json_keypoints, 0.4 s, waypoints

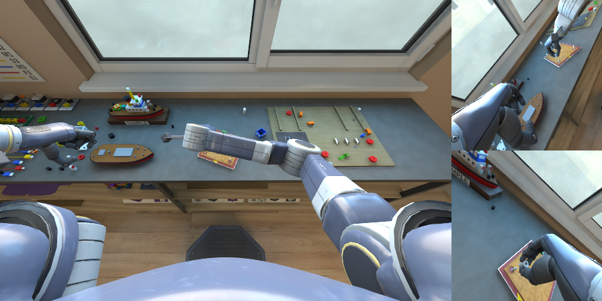R 485 97 81, 3 -1 -100, 100 0 3, 5, tips 15 37 124, 24 56 125, 6 58 125, -10 43 56, -22 42 51. L 344 421 232, 0 -1 -100, -88 48 0, 21, tips 17 -22 107, 17 -72 108, 6 -43 74, -10 -40 66, -21 -39 60. Base. Head 0 57. Camera 102 3 631, 54 0 -84, 0 -100 0
{"right": {"points": [481.1, 97.8, 201.4, 472.0, 96.7, 81.1, 497.2, 96.7, 81.8], "thumb": [15.4, 36.6, 124.3], "index": [23.9, 56.0, 124.9], "middle": [5.7, 57.7, 125.2], "ring": [-9.7, 42.6, 56.1], "little": [-21.9, 42.2, 50.9]}, "left": {"points": [344.4, 422.0, 351.6, 326.6, 430.6, 231.5, 362.1, 411.0, 231.7], "thumb": [17.0, -22.2, 106.6], "index": [16.7, -72.0, 107.5], "middle": [6.1, -43.4, 74.2], "ring": [-9.7, -40.2, 66.3], "little": [-21.4, -39.1, 59.7]}, "base": [0.0, 0.0, 0.000], "head": [0.000, 1.000]}

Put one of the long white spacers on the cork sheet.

{"right": {"points": [480.6, 98.1, 186.1, 474.1, 98.0, 65.8, 494.1, 98.1, 66.4], "thumb": [14.6, 47.4, 120.6], "index": [23.2, 51.8, 122.8], "middle": [5.5, 51.2, 122.3], "ring": [-9.8, 42.4, 56.0], "little": [-21.3, 41.3, 51.6]}, "left": {"points": [344.6, 421.1, 351.9, 326.8, 429.9, 231.8, 362.4, 410.2, 232.0], "thumb": [17.3, -22.5, 106.7], "index": [16.7, -72.1, 107.6], "middle": [6.1, -43.2, 74.7], "ring": [-9.8, -40.5, 66.7], "little": [-21.1, -38.4, 58.9]}}
